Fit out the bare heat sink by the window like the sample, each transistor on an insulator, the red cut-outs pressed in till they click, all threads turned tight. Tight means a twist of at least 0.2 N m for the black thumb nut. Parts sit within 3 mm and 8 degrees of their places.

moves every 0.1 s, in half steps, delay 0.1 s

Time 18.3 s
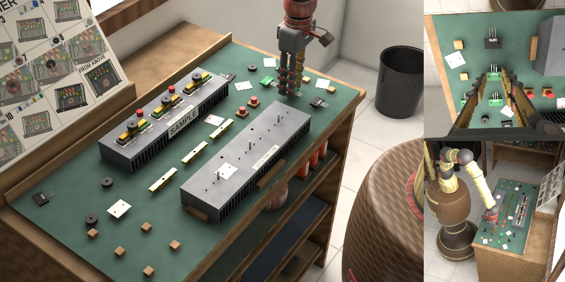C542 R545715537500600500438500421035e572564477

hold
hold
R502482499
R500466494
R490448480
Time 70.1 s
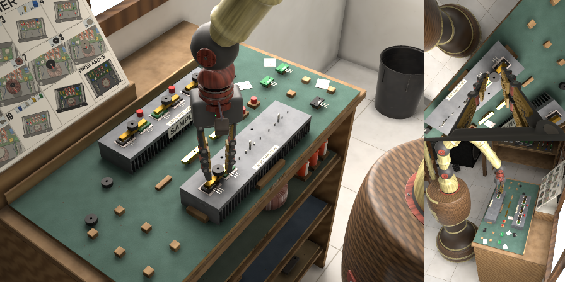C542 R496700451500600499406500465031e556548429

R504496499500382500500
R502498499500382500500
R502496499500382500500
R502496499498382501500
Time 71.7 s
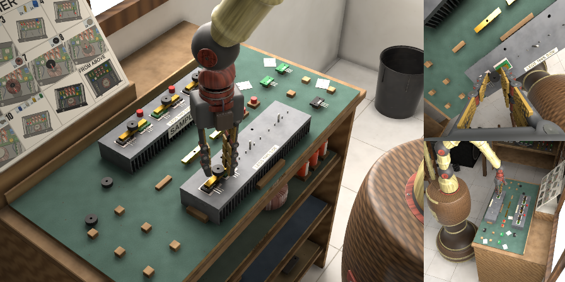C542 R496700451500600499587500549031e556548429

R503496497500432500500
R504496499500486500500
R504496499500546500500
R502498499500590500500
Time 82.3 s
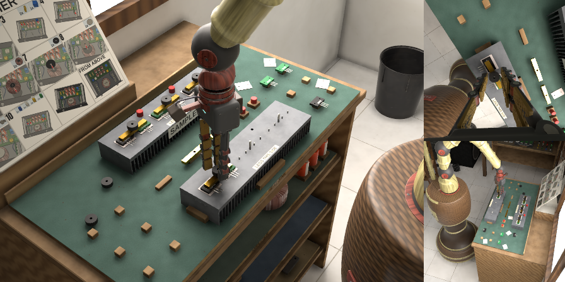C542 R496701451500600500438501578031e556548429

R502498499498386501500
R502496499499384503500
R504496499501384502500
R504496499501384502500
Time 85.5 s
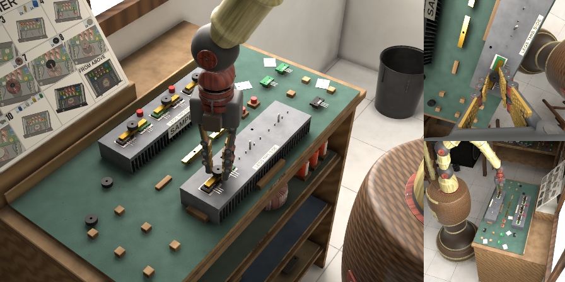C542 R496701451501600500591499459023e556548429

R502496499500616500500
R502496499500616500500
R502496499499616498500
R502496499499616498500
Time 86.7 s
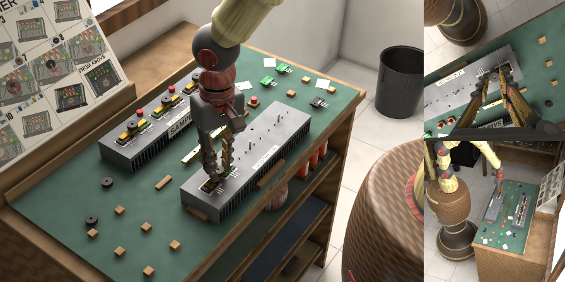C542 R496701451500600499404500472023e556548429

R502496499500616500500
R502498499499616498500
R502496499499616498500
R502496499501616497500
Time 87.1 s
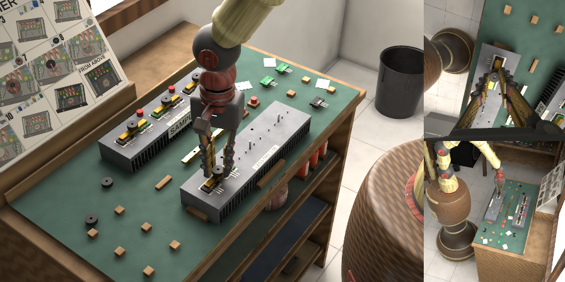C542 R496701451500600499413500550023e556548429

R502496499502616499500
R502496499502610499500
R502496499500572500500
R502496499500530500500
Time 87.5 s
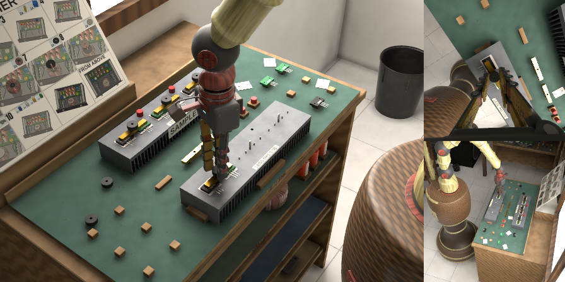C542 R496701451500600499475501597023e556548429

hold
hold
R502496499500510500500
R502496499500518500500
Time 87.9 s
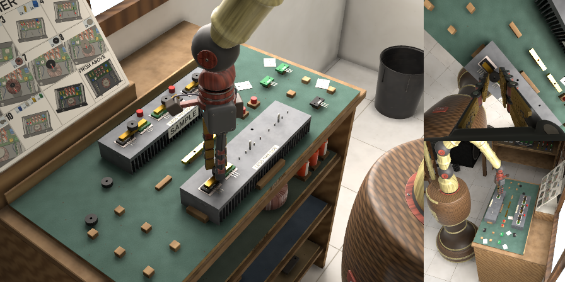C542 R496701451500600499478501598023e556548429

R502496499500516500500
hold
hold
R502496499500512500500
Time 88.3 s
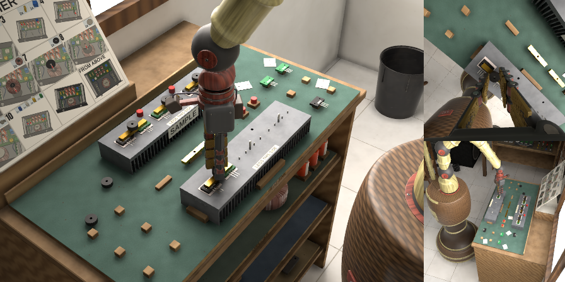C542 R496701451500600499486501599023e556548429

R502496499500520500500
hold
R502496499500506500500
hold
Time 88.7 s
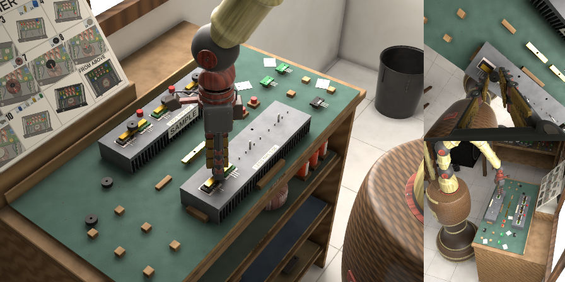C542 R496701451500600499494501600023e556548429

hold
R502496499500512500500
R502496499500520500500
hold
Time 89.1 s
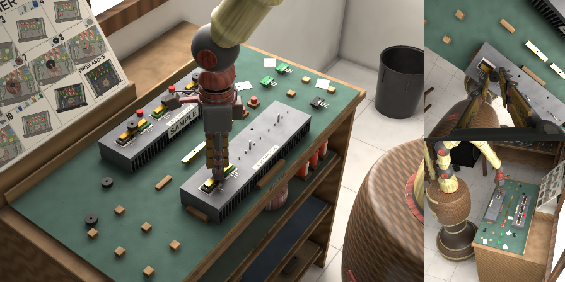C542 R496701451500600499501501600023e556548429

hold
hold
R502496499502512499500
R502496499502520499500
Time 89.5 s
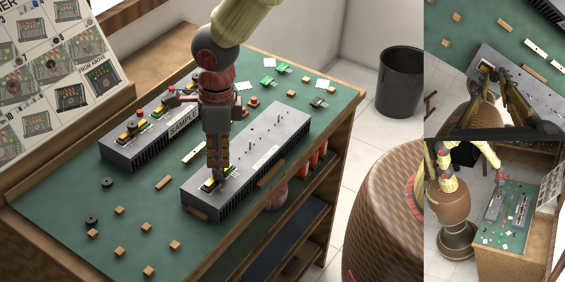C542 R496701451501600499507501600023e556548429

R502496499501516502500
R502496499501508502500
hold
hold
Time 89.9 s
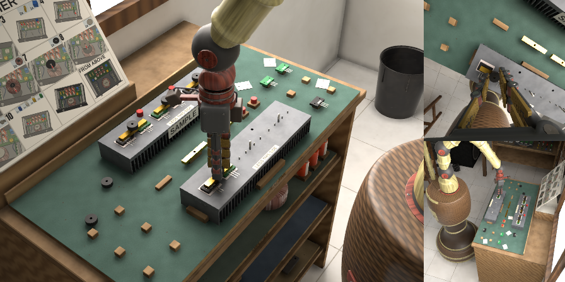C542 R496701451500600499512501599023e556548429

R502496499500502500510
R502496499500502500508
hold
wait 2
R504498499
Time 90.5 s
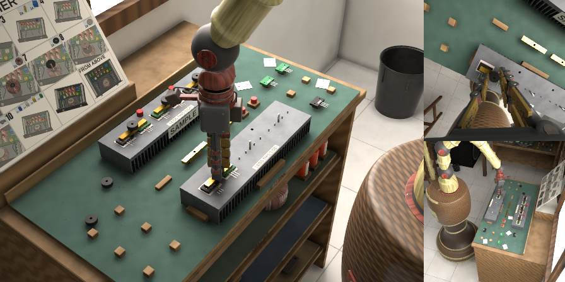C542 R496701451500600499513501599031e556548429

R504498499500492500500
R504498499500458500500
R504496499500422500500
R504496499501400502500
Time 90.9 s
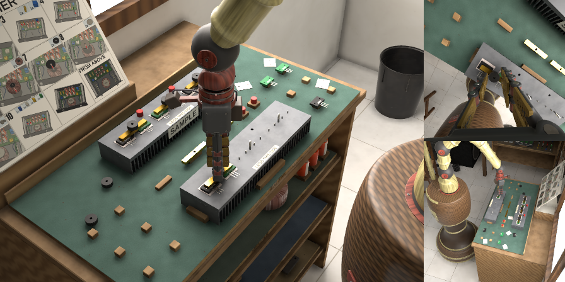C542 R496701451500600499486501599031e556548429

R502496499501396502500
R502498499498394501500
R502498499498394501500
R502498499500394500500
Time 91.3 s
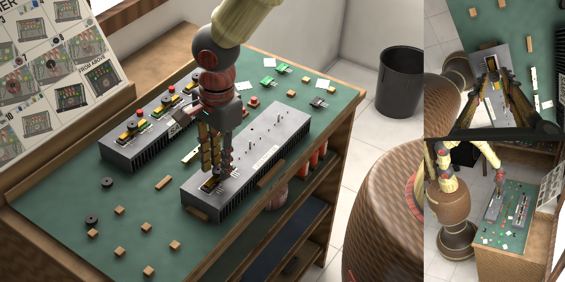C542 R496701451500600499423501564031e556548429

R504496499501402502469
R504496499500440500500
R504496499500488500500
R502496499500542500500
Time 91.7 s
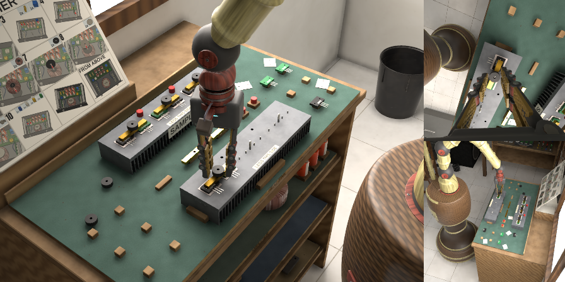C542 R496701451500600499403501526029e556548429

R502496499500580500500
R502496499500600500500
R501498497500604500500
R502498499502604499500
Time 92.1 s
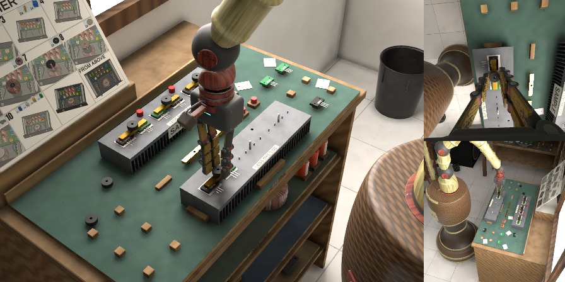C542 R496701451500600499436501577023e556548429

R502498499502598499500
R502498499500566500500
R504498499500530500500
hold
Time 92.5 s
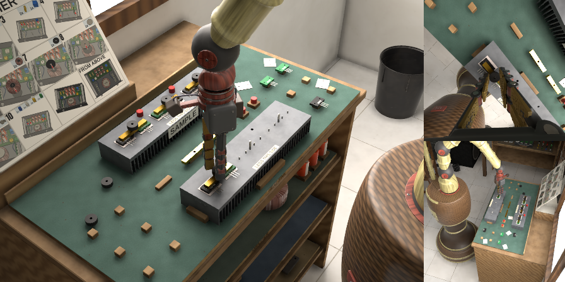C542 R496701451500600499477501597023e556548429

hold
R504498499500502500510
R504498499500502500508
hold
hold
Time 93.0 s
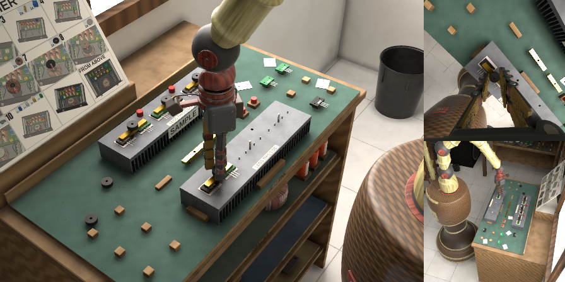C542 R496701451500600499478501597024e556548429

hold
R503496501
hold
hold
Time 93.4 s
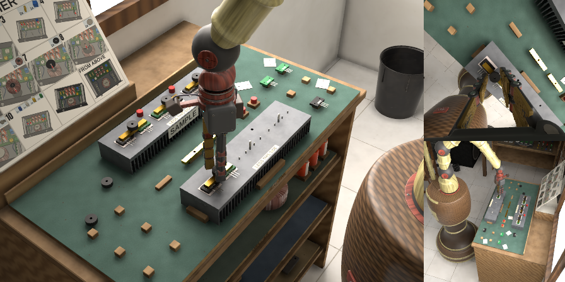C542 R496701451500600499478501598031e556548429

hold
R502482499
R505468502500496500476
R516460518502476499500
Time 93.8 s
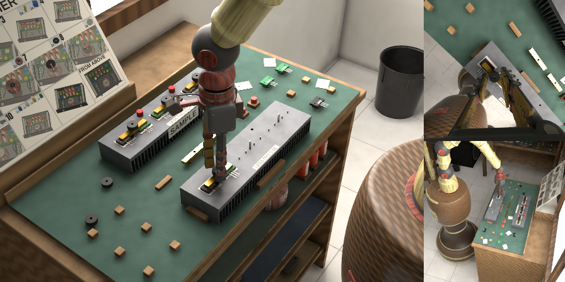C542 R496698451500600499477501597031e558547428

R528466534501452497500
R538476552501430497500
R546484562501420497500
R547492565503414497500
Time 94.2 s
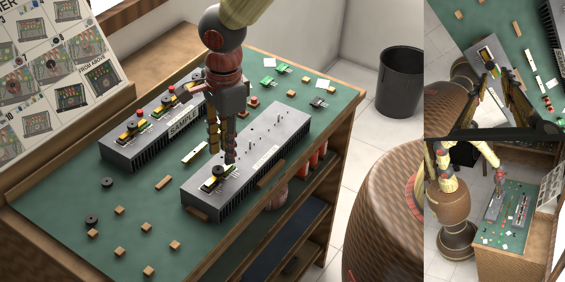C542 R502694459501600500445501583031e564544430

R549496565505412496500
R549498565506412498500
R549498565506412498500
R550498566506412500500
